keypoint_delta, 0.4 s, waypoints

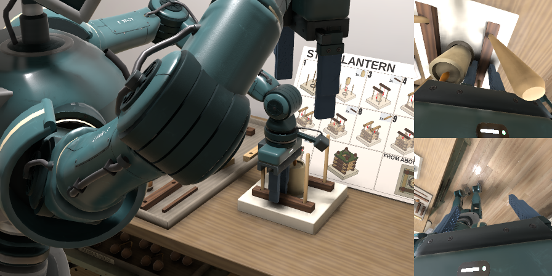R 106 293 728, 0 100 0, 26 0 -96, 110. L 145 748 1263, -1 100 0, -54 0 -84, 26. Base. Camera 799, 0 44 90, 100 1 0

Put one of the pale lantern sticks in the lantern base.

R500500500 L501486500495500494504500507 B500500500
